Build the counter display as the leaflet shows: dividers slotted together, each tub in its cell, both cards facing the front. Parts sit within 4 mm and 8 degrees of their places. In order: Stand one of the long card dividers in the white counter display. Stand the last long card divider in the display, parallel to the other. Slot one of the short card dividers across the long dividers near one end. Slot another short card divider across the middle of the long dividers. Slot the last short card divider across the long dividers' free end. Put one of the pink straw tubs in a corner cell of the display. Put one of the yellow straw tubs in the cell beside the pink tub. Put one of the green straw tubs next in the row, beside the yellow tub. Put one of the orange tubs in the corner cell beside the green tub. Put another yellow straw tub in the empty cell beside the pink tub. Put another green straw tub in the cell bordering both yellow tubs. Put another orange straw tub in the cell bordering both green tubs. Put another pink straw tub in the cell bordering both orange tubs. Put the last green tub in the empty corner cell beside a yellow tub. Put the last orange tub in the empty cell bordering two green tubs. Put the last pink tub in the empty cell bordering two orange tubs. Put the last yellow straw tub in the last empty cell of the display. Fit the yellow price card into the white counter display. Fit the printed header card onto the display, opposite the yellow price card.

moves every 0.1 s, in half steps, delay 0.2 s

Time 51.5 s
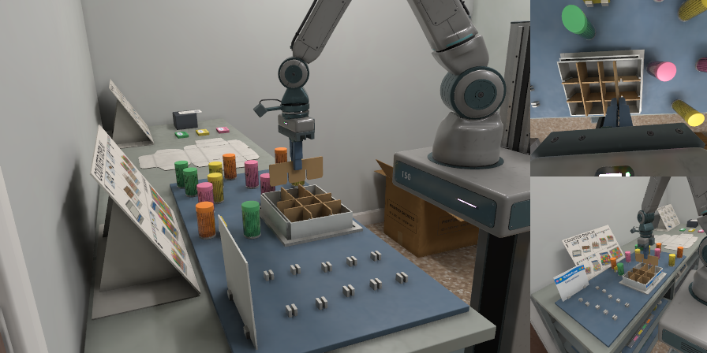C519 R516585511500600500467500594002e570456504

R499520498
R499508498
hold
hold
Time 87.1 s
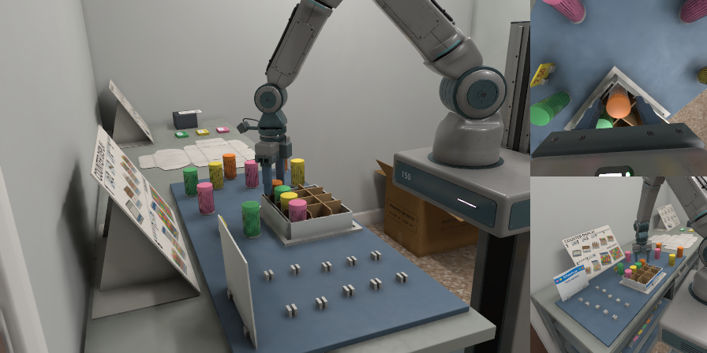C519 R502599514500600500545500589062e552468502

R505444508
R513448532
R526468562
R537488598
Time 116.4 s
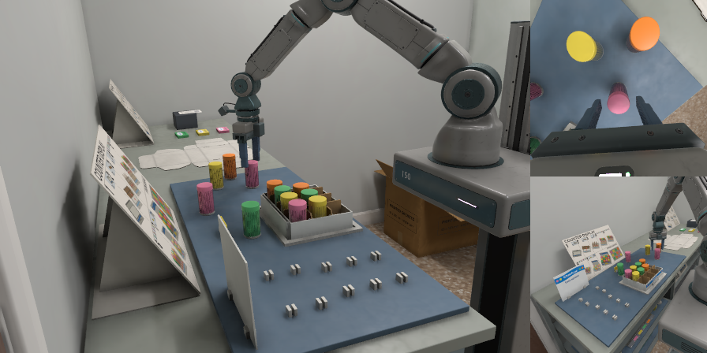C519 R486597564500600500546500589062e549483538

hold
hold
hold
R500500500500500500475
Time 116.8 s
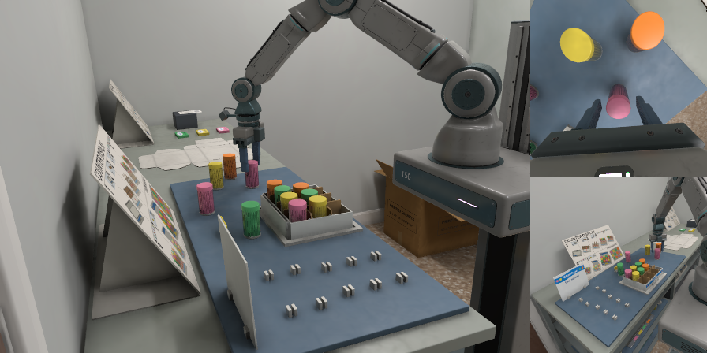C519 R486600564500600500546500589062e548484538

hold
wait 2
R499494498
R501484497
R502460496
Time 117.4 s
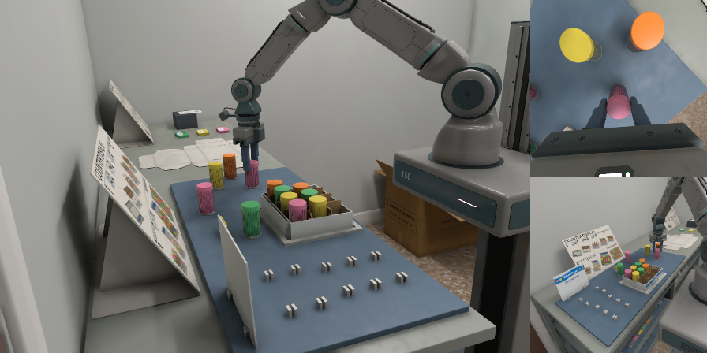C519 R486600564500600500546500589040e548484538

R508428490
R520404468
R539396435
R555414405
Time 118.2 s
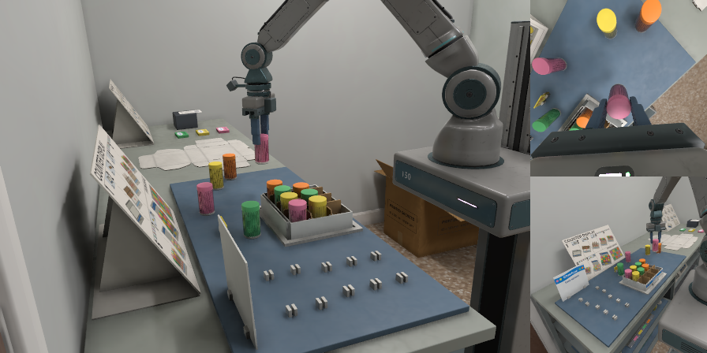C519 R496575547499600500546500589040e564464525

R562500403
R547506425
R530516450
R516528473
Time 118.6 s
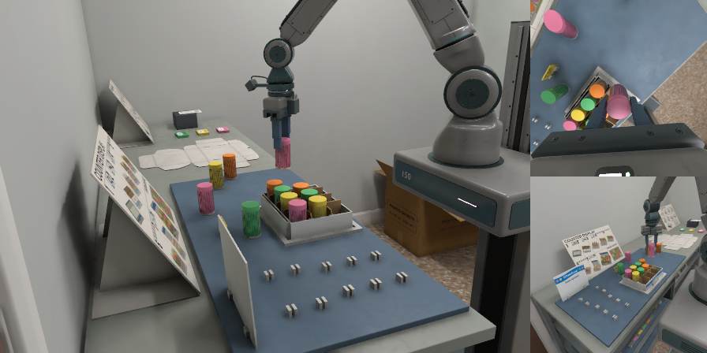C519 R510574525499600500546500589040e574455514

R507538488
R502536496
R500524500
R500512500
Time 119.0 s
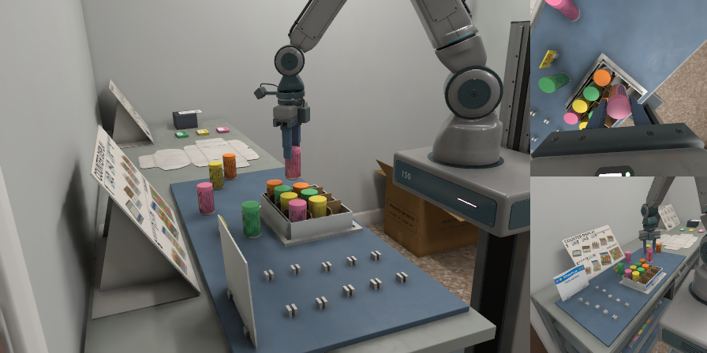C519 R514580518500600500546500589040e572456512

hold
hold
hold
R499504503
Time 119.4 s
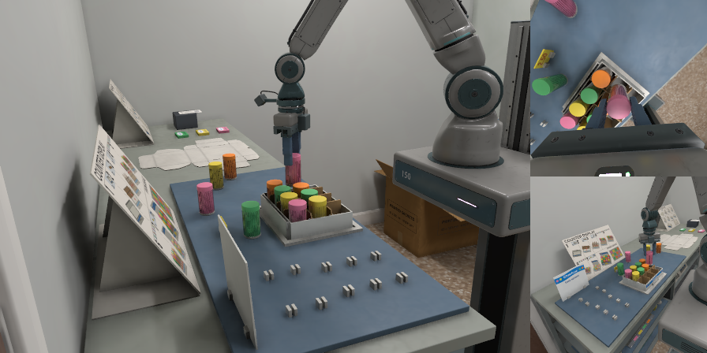C519 R515583517500600500546500589040e571456512

R501510502500498500500
R500528500
R500544500
R500556500
R500556500
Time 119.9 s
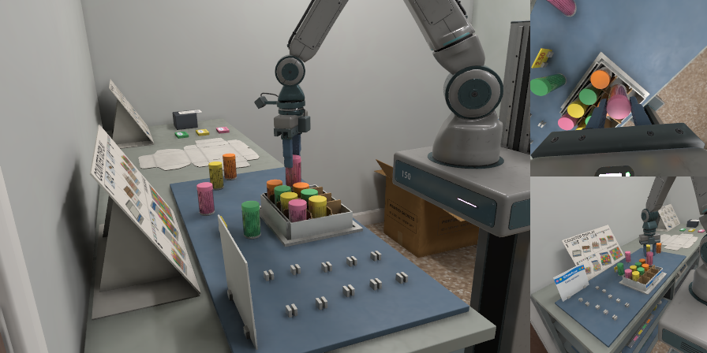C519 R515586518500600500545500589040e567458513

R500548500
R500538500
R500524500
R500512500
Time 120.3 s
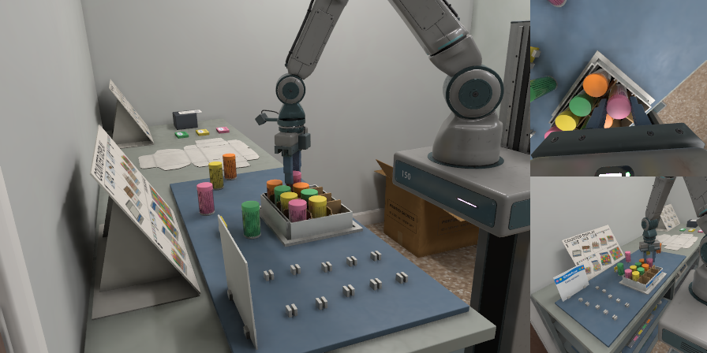C519 R515596518500600500545500589040e561463514

hold
R500502500
hold
hold
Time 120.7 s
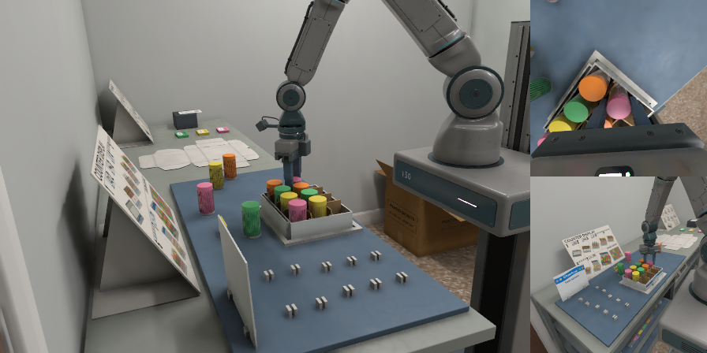C519 R515599518500600500545500589040e559464515

R500500500
hold
hold
hold
R500500500500500500522
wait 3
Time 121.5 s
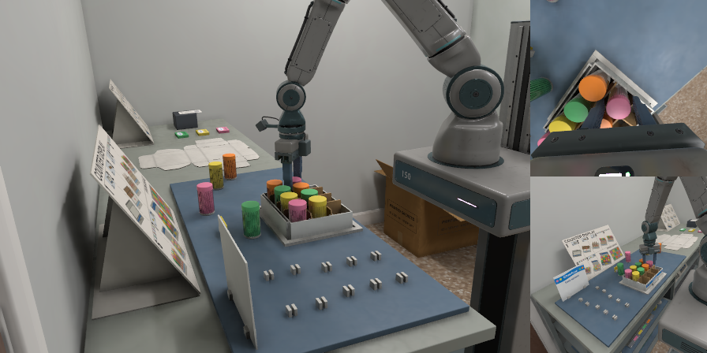C519 R515599518500600500545500589062e559464514

R500496500
R500488500
R500474500
R498454497
R491444487
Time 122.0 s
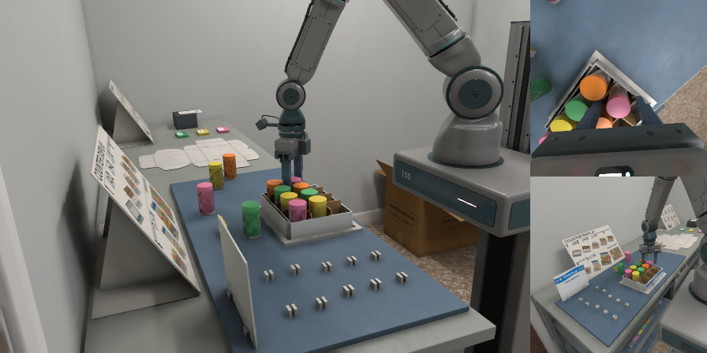C519 R514597518500600500545500589062e560464514

R476454466
R458474442
R437492417
R427498402
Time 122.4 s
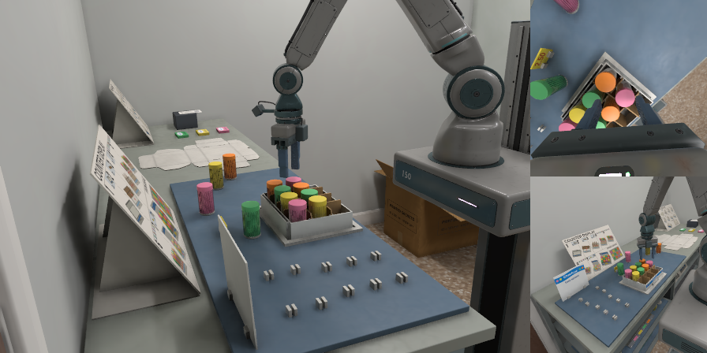C519 R512588513500600500545500589062e565459512

R423500395
R428500399
R437502412
R451504431
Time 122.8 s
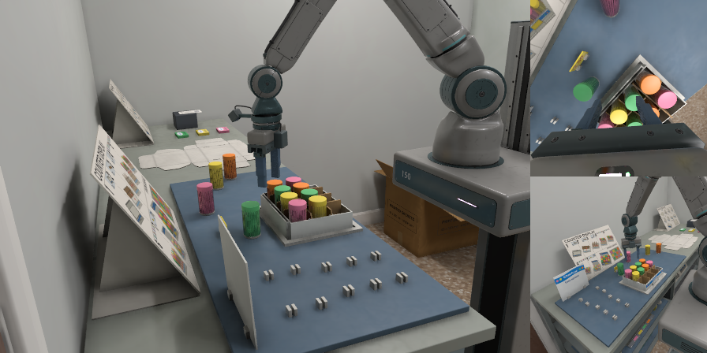C519 R497587494500600500545500589062e558463503

R467508457
R482512476
R492516491
R498516497
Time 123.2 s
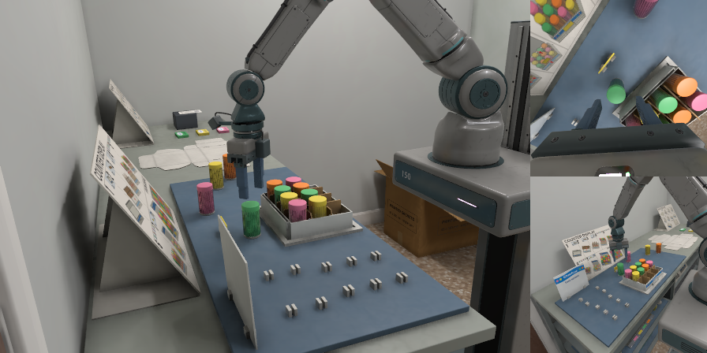C519 R488589481500600500545500589062e551470495

R500512500
R500508500
hold
hold
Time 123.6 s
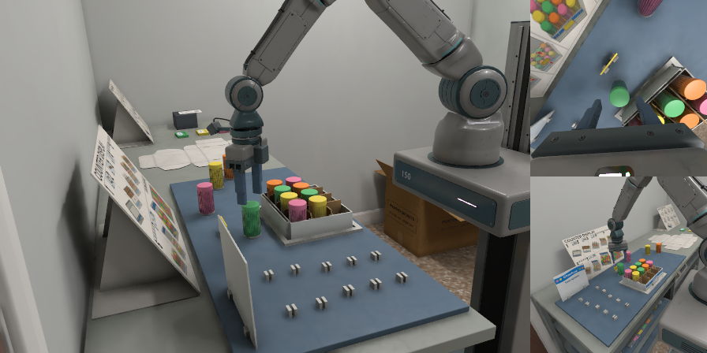C519 R488591481500600500545500589062e549471494

hold
R501500502500502500500
R499504503
R498516504
R498530504
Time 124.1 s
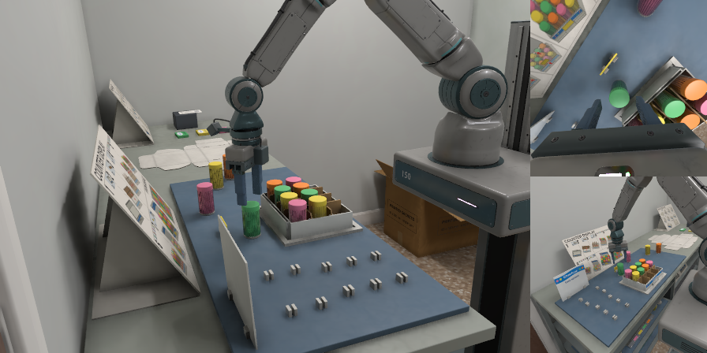C519 R488592481500600500546500589062e549471495

R499536503
R500532500
R500522500
R500512500
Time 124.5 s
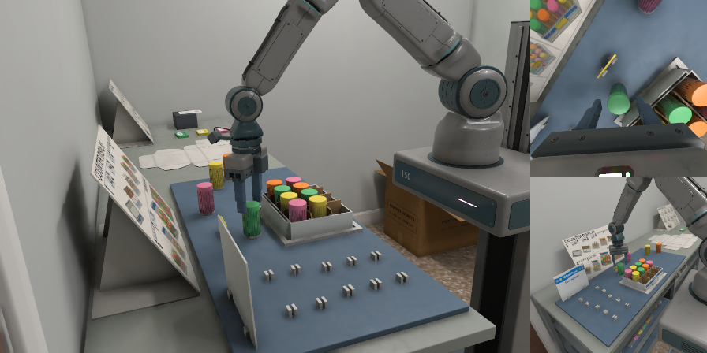C519 R488597481500600500546500589062e546474494

hold
hold
hold
R500500500500500500476
hold
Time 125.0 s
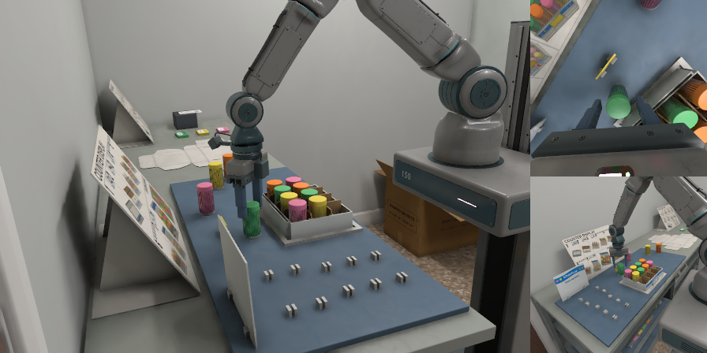C519 R488600481500600500546500589062e545475494

hold
hold
R500498500
R500490500
R501476502
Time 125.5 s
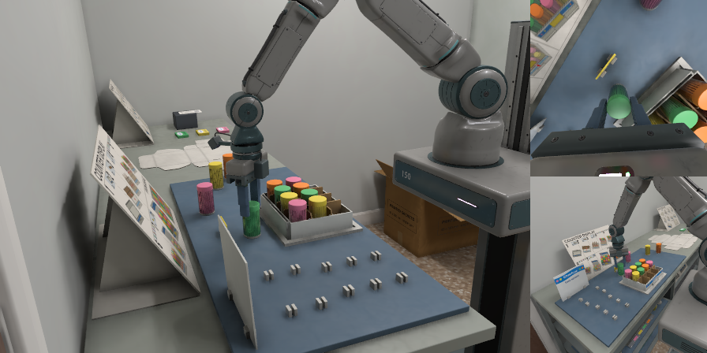C519 R488600481500600500546500589040e545475494

R508448502e528470513
R520418501
R550398504
R583396506
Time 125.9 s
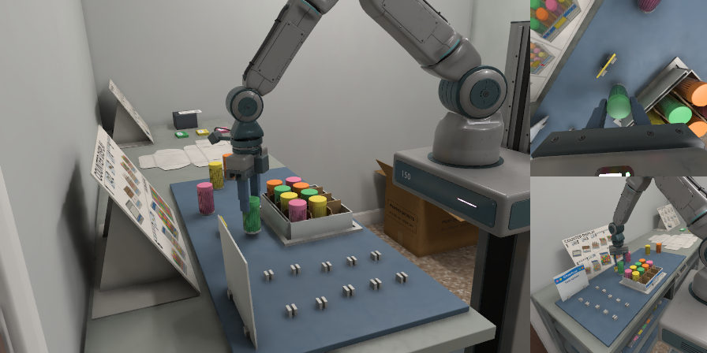C519 R488595482500600500546500589040e547473495

R612416509
R630442509
R635472511
R631490511
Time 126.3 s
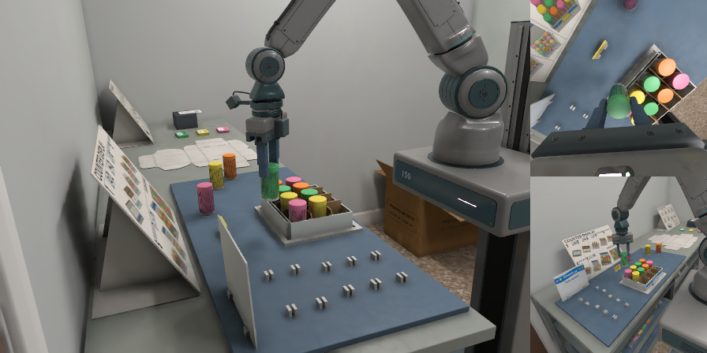C519 R502576483499600500546500589040e566458497

R616500511
R596504509
R567518504
R540532503
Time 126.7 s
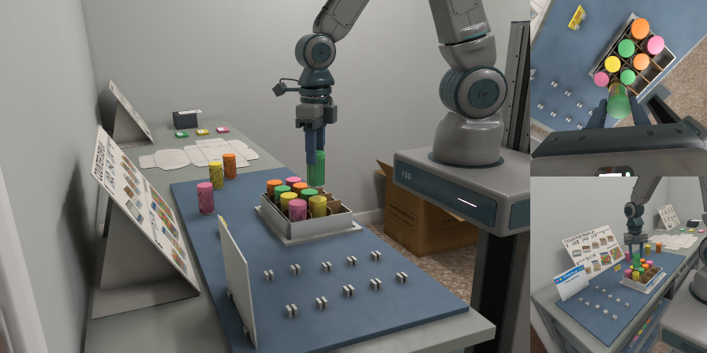C519 R530572485499600500546501589040e590447497

R517544501
R506546501
R503534501
R500518500
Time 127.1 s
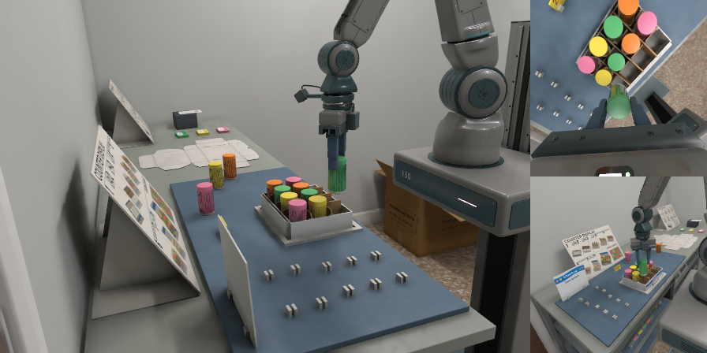C519 R538579486500600500546500589040e586448497

R500506500
hold
hold
hold
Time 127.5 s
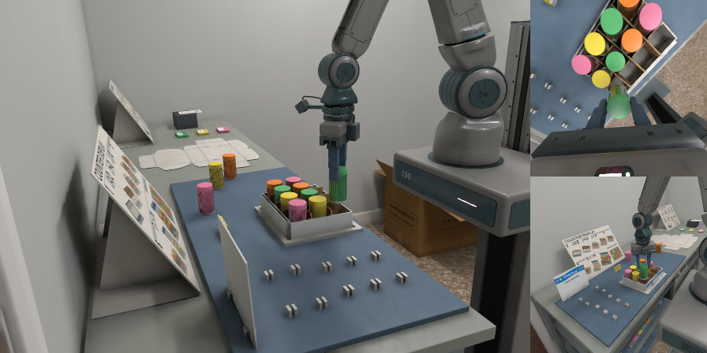C519 R538582486500600500546500589040e584449497

R500502500500498500500
R498508501
R498524501
R500540500
R500554500
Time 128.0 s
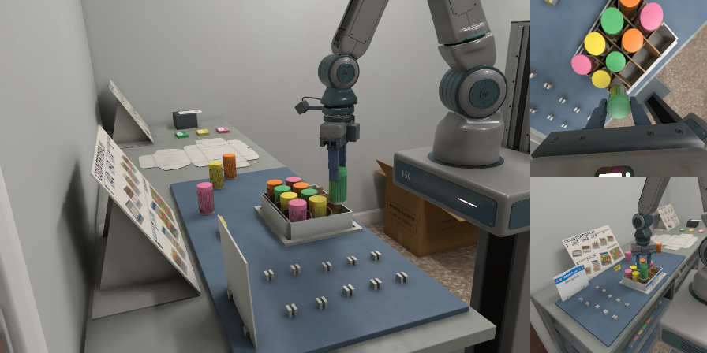C519 R538584486500600500545500589040e581450497

R500558500
R500554500
R502542499
R500526500
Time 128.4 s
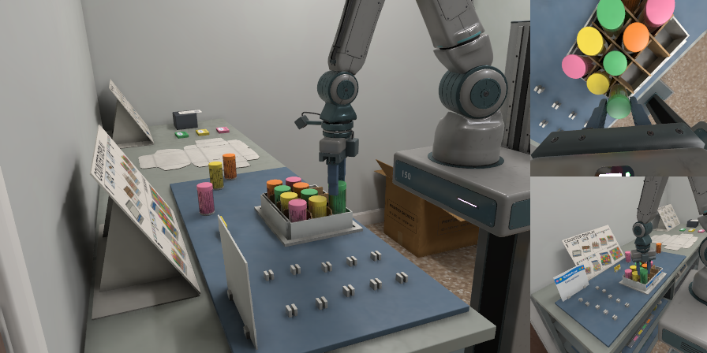C519 R538594486500600500545500589040e570455495

R500512500
R500504500
hold
hold
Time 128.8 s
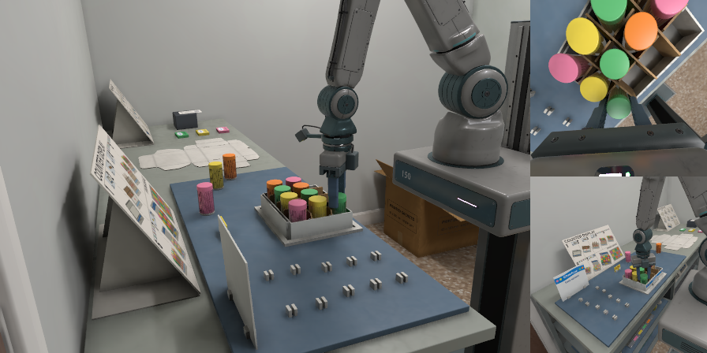C519 R538599486500600500545500589040e567457494

R500500500
hold
hold
hold
R500500500500500500522
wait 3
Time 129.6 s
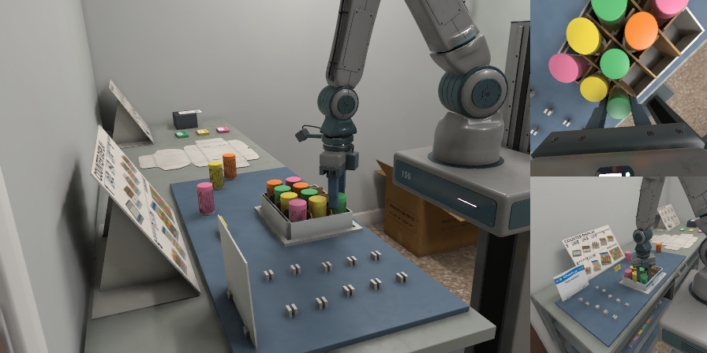C519 R538599486500600500545500589044e567457494

R500496500
R501488502
R499472503
R499450506
R489442516
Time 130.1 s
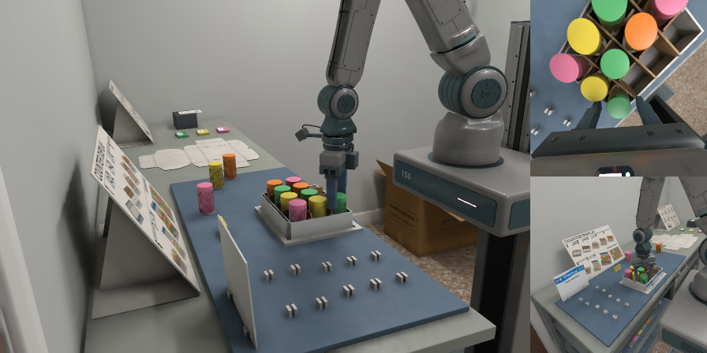C519 R538598486500600500545500589062e568457494

R472456542
R452478569
R432494594
R425498610
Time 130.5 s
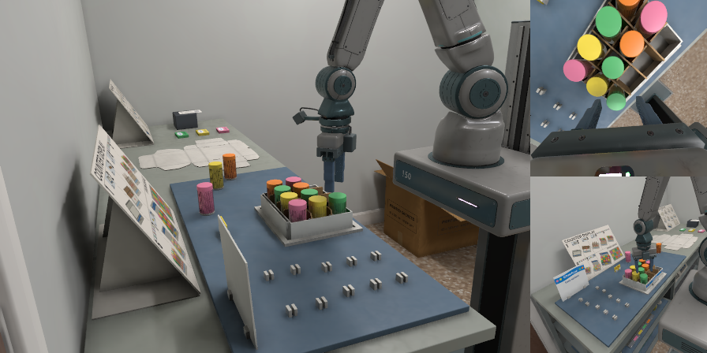C519 R536588489499600500545500589062e576452498

R421500617
R421500617
R418502617
R420500616
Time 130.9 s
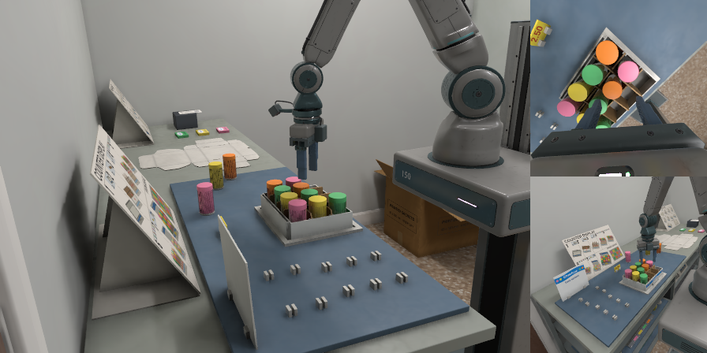C519 R519587513500600500545500589062e568457511

R420500616
R420500616e461546565
R420500616
R421500617
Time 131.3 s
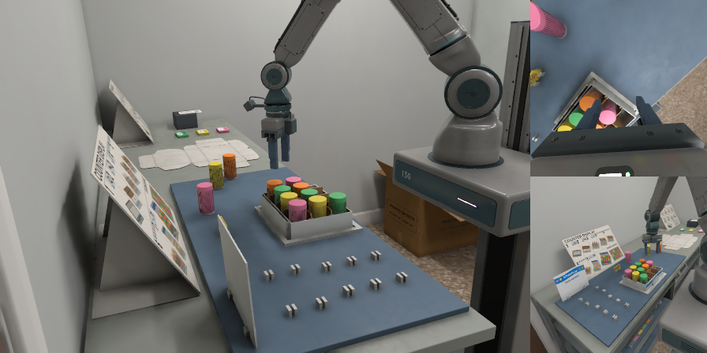C519 R505587533500600500545500589062e562463519

R420500616
R420500616
R420502616
R424502611
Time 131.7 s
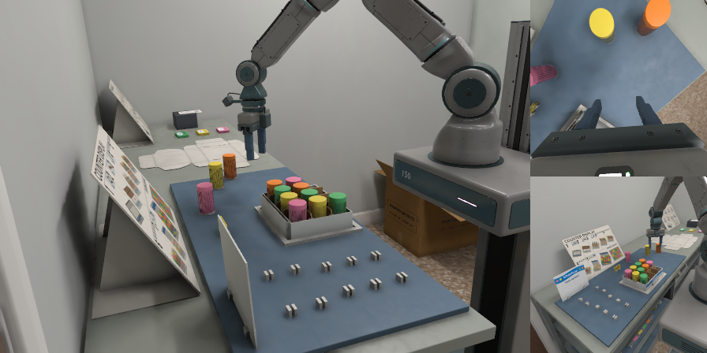C519 R489587556500600500545500589062e554475532

R432500598501502502500
R446500580
R462504555
R477512531
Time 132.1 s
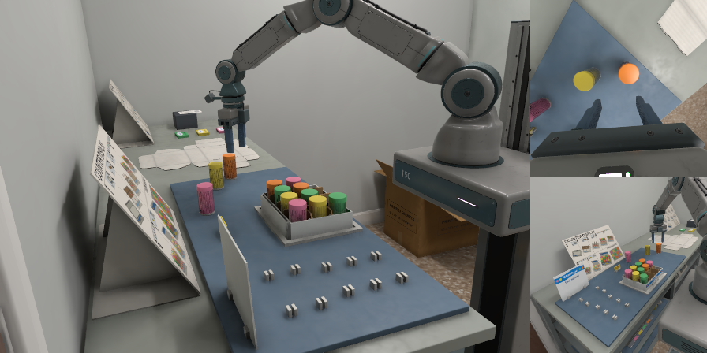C519 R474588578501600499545500589062e545492542

R490518514
R496518505
R498512501
R499506498
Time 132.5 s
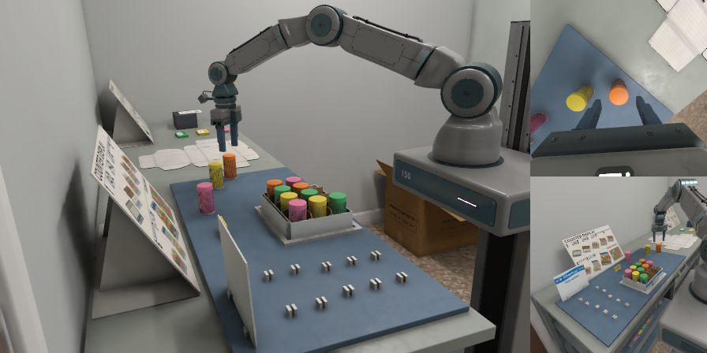C519 R469590586500600500546500589062e541502546

hold
hold
R500500500
hold
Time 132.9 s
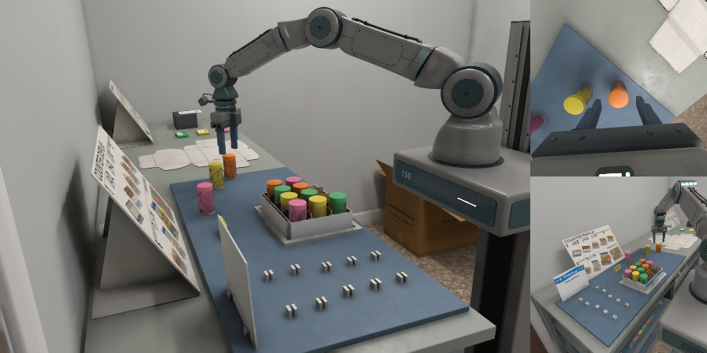C519 R468592586500600500546500589062e541503546

hold
R500508500
R498516501
R498530501
R498536501
R500532500
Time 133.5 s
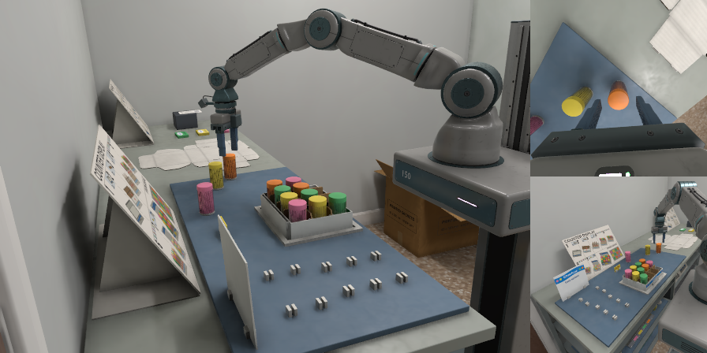C519 R468594586500600500546500589062e541504546

R500520500
R499508498
hold
hold
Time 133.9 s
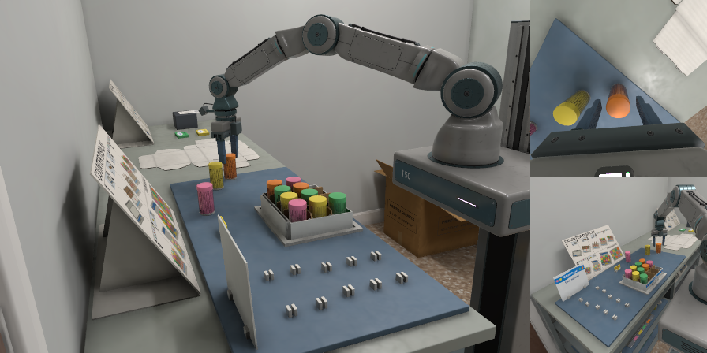C519 R468599586500600500546500589062e540507547

hold
R500500500500498500475
hold
R500500500500500500500
hold
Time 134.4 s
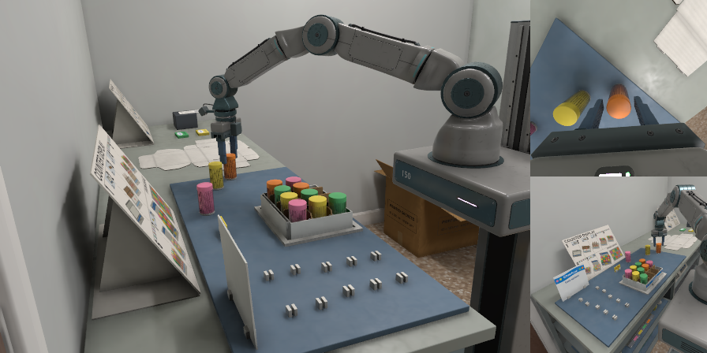C519 R468600586500600500545500589041e539507547

R501496502
R501486502
R503466498
R508434490
R519410474
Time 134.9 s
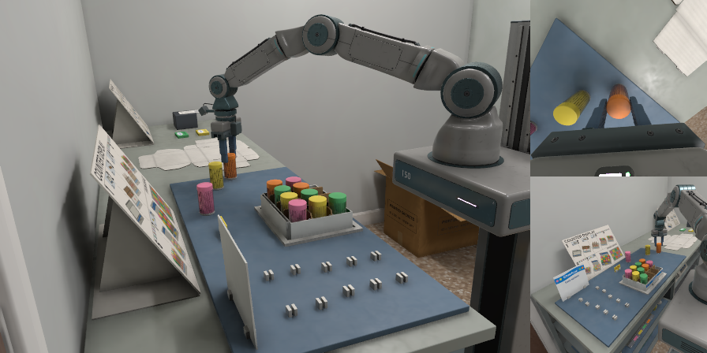C519 R468599586500600500546500589040e540507547

R538396447
R559408417e559376455
R574436398
R583468389
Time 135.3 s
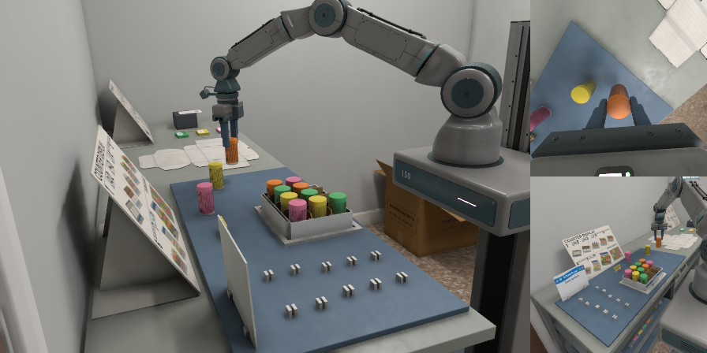C519 R472583581500600500546500589040e545493543

R584488387
R583496385
R583500385
R584500387
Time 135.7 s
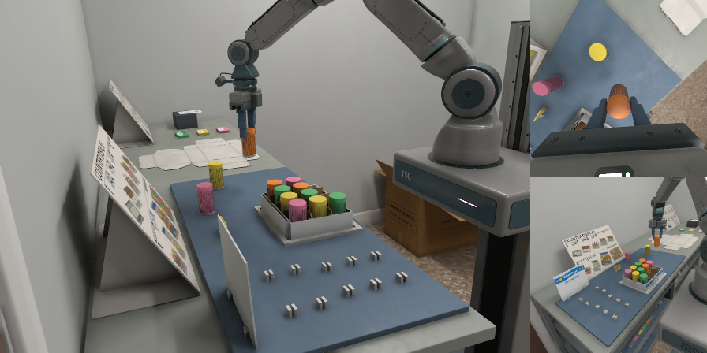C519 R487574560499600500546500589040e558471531

R584500387
R584500387
R584500387
R584500387
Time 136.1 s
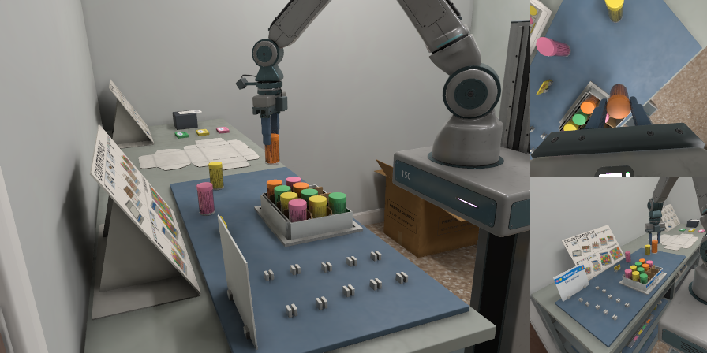C519 R504574538499600500546500589040e569459519

R582498388
R579498394
R569500408
R557504426
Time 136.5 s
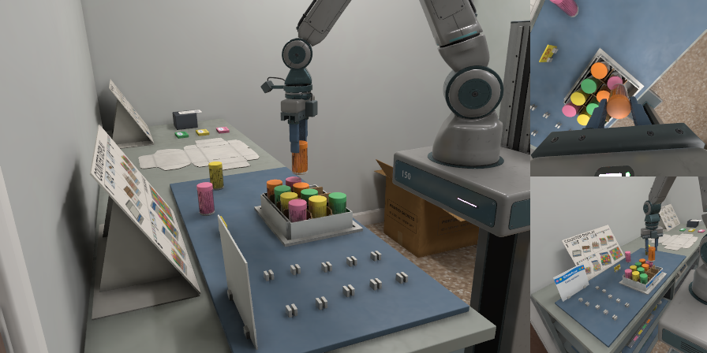C519 R521574515499600500546500589040e581451508

R539514449
R521524470
R509536487
R502538496499500498500e464512511
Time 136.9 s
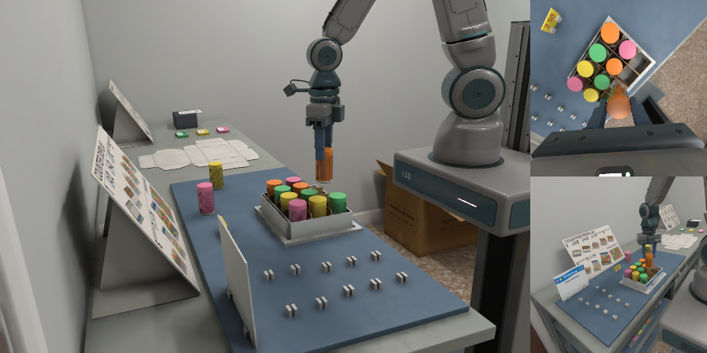C519 R533575499499600500546500589040e588448502

R500528500
R498514501
hold
hold
